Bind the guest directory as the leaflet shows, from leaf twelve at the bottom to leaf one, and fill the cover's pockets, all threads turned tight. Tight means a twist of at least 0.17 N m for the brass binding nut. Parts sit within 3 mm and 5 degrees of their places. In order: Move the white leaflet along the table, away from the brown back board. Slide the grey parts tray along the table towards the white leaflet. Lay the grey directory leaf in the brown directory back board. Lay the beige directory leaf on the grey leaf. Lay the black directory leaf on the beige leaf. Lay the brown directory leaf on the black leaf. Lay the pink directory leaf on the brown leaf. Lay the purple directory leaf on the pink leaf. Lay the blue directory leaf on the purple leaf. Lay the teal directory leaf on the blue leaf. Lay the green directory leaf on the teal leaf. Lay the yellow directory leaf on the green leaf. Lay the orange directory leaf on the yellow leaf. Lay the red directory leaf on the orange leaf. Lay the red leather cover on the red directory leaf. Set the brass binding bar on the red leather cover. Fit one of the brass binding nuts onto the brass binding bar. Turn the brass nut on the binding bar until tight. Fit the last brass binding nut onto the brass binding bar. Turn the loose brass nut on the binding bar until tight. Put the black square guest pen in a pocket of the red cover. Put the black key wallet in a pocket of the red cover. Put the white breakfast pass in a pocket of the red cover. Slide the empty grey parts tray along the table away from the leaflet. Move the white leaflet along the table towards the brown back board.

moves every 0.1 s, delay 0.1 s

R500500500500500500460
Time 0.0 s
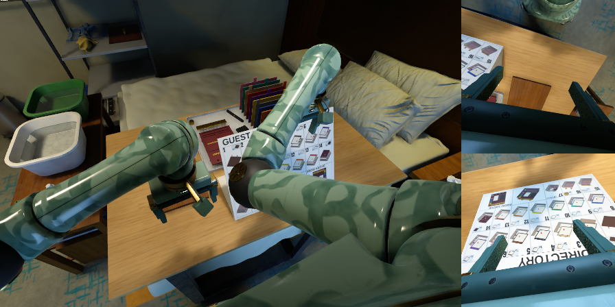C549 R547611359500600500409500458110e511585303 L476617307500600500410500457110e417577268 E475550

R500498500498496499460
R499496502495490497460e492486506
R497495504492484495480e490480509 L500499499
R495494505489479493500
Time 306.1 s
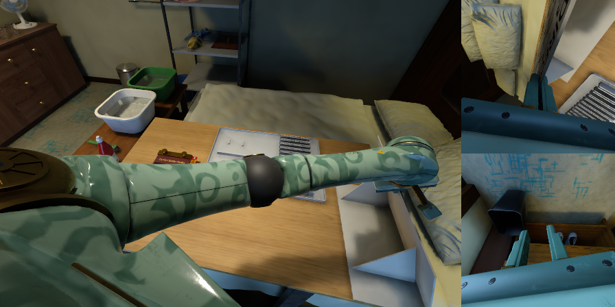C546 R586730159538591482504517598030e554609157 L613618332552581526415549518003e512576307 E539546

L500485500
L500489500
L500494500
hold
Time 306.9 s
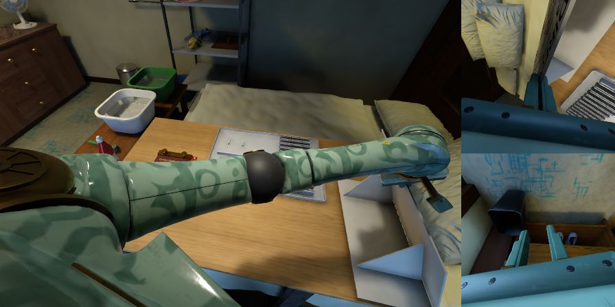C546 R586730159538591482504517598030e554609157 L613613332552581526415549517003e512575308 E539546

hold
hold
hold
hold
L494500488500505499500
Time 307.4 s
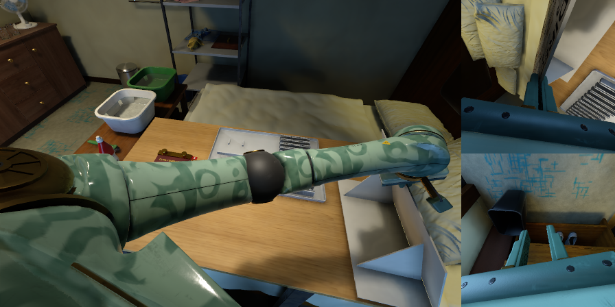C546 R586730159538591482504517598030e554609157 L613613332552581526415549518003e512575308 E539546

L489502477500510499500e485517507
L485502474500514499500
L484502477500516499500
L483502482500518500500
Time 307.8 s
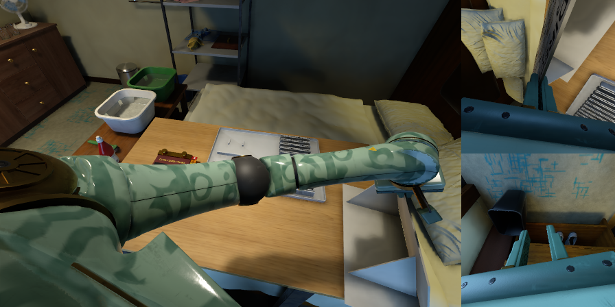C546 R586730159538591482504517598030e554609157 L608614322557581516420550534003e505583311 E539546

L483501487500519500500
L483500492500518499500
L483500495500518499500
L483499497500518499500
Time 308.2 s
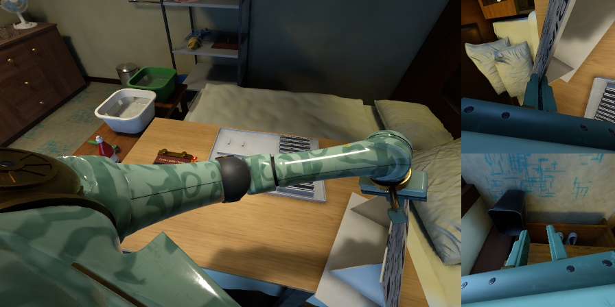C546 R586730159538591483504517598030e554609157 L600614318559581500432550554003e497586316 E539546

L482499498500518499500
L479500499500518499500
L477499501500518499500
L475499503500518499500
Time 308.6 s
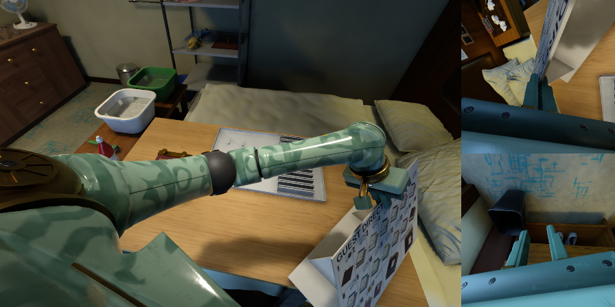C546 R586730159538591483504517598030e554609157 L592614317557581484450550571003e490587321 E539546

L473500505500519499500
L470501507500519500500
L468500509500518500500
L466499511500518499500
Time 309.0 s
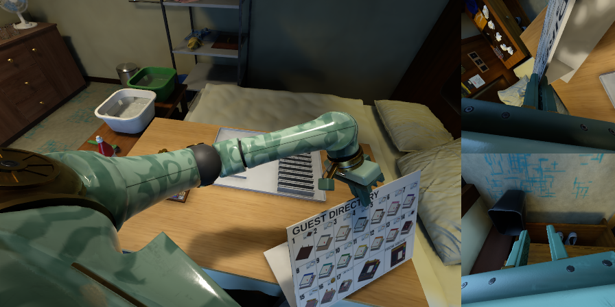C546 R586730159538591483504517598030e554609157 L581615320551581470469550581003e484587324 E539546

L464499513500518499500
L460500515500517499500
L456499517500517499500
L454499519500515500500
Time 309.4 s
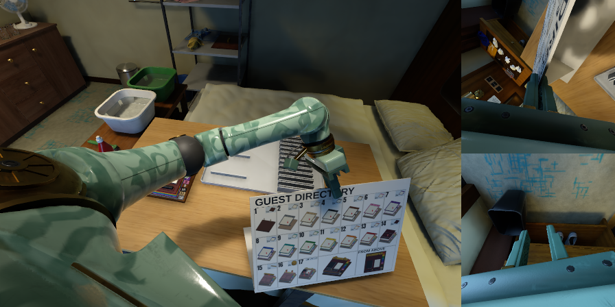C546 R586730159538591483504517598030e554609157 L563615326541580457495550587003e472585331 E539546

L455499520500513500500
L455500521500510500500
L455500522499508500500e470496506
L455500523499507500500
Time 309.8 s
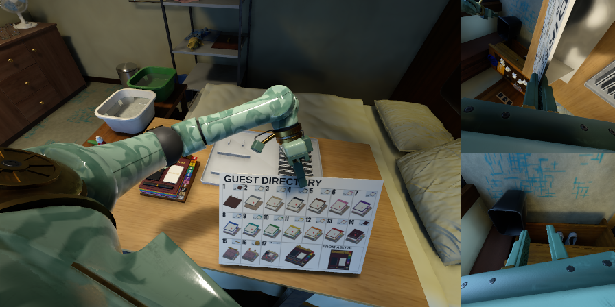C546 R586730159538591483504517598030e554609157 L544615335533580451509549586003e459582335 E539546

L456500522499507500500
L463501519500506500500
L473503516500504500500
L482505513
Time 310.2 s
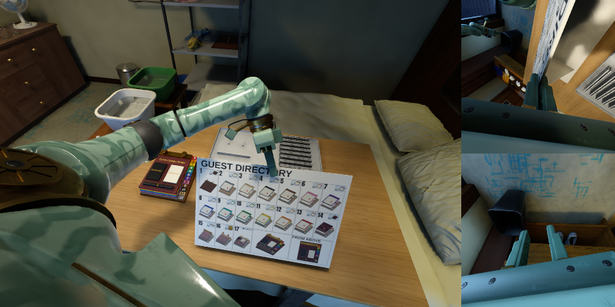C546 R586730159538591482504517598030e554609157 L529616343529580448517549585003e450580336 E539546

L489506510499501500500
L494505507
L496503505
hold
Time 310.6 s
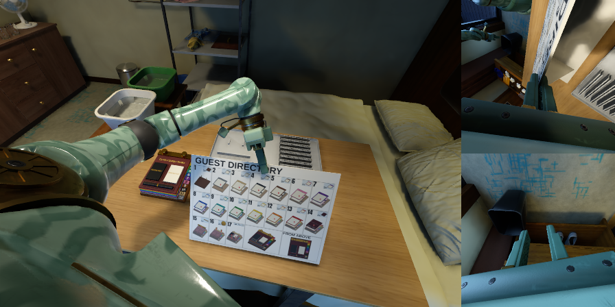C546 R586730159538591482504517598030e554609157 L525619346529580447517550585003e449580336 E539546

hold
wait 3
L501498499
hold
hold
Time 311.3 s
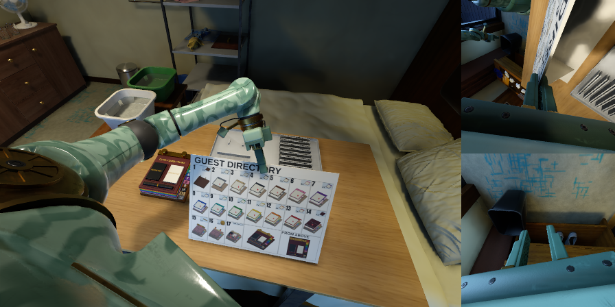C546 R586730159538591482504517598030e554609157 L525619346528580447517550585003e449580336 E539546

hold
L499501500
L498503501
L498503501
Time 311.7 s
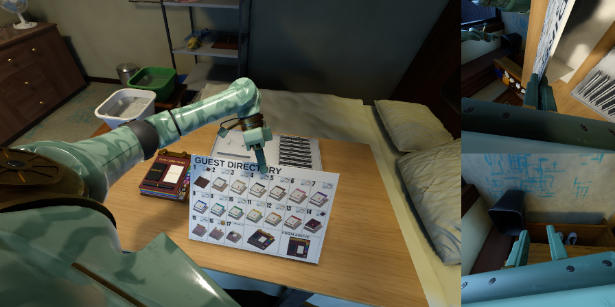C546 R586730159538591482504517598030e554609157 L525619346528580447517550585003e449580336 E539546

L499503502500500500500
L499503501
L499502501
hold
hold
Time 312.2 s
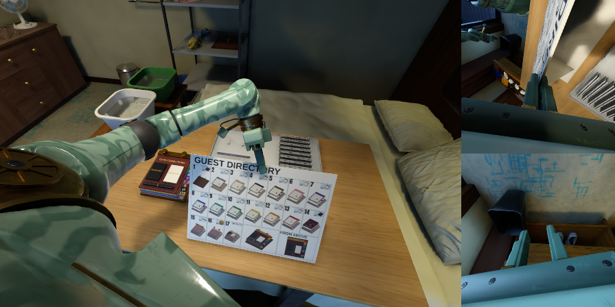C546 R586730159538591483504517598030e554609157 L525620347527581447516550585003e449580336 E539546

L499503500500500499537
hold
hold
hold
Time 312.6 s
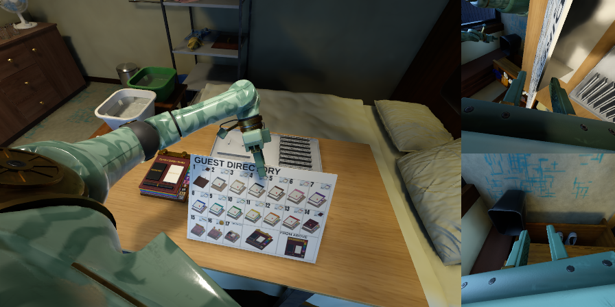C546 R586730159538591482504517598030e554609157 L524621347528580447517550585040e449580336 E539546

L501493503
L502482510
L503474515
L503472516
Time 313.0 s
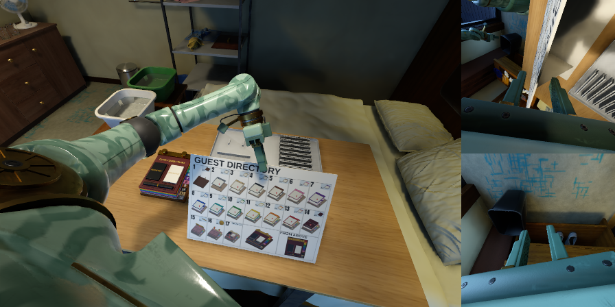C546 R586730159538591482504517598030e554609157 L525616350528580447517550585040e450578337 E539546

L495470514
L482468510
L470467507
L463468505
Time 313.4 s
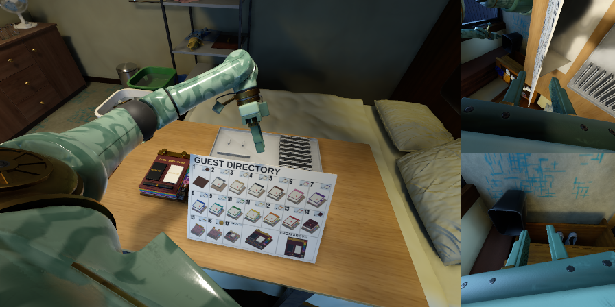C546 R586730159538591482504517598030e554609157 L519601356528580448517550585040e446568341 E539546

L464472503e470485500
L471479502
L482487501
hold
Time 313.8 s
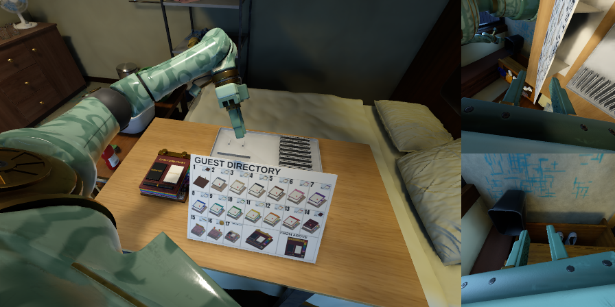C546 R586730159538591483504517598030e554610157 L507593357529580448517549585040e437564341 E539546

hold
L500500500
hold
hold
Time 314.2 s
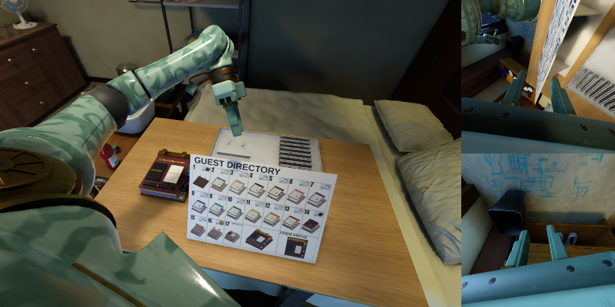C546 R586730159538591482504517598030e554610157 L506592357528580447517550585040e435563341 E539546

hold
hold
hold
hold
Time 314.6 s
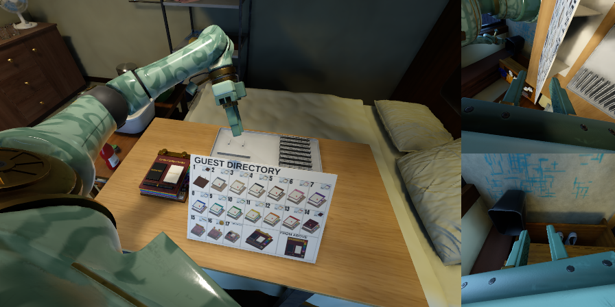C546 R586730159538591482504517598030e554610157 L506592357528580447517550585040e435563341 E539546

hold
hold
hold
hold
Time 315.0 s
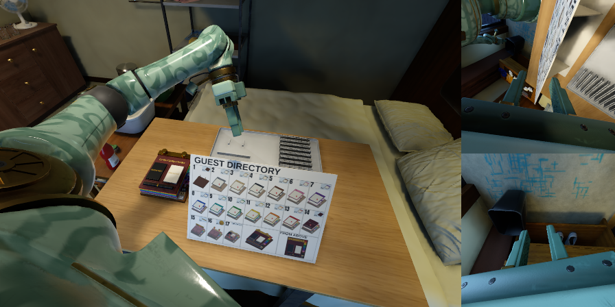C546 R586730159538591482504517598030e554610157 L506592357528580447517550585040e435563341 E539546

done
